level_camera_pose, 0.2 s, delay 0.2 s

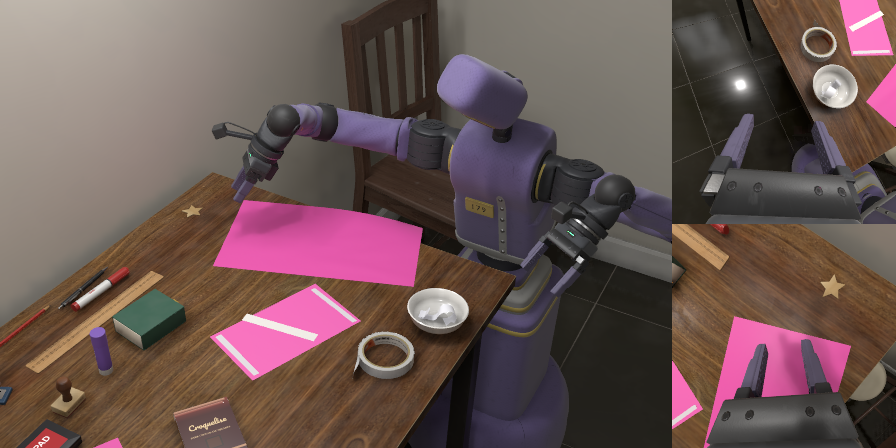R -206 941 1440, -54 83 -12, -18 2 98, 38. L 338 896 1103, -64 69 -34, -48 0 88, 68. Camera 1044, -1 58 81, 100 1 0
R449735610446583488482502598038 L585724526436569466452500588068

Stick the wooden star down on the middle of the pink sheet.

R429739625445584501503501600038 L584724526436569466452500588068
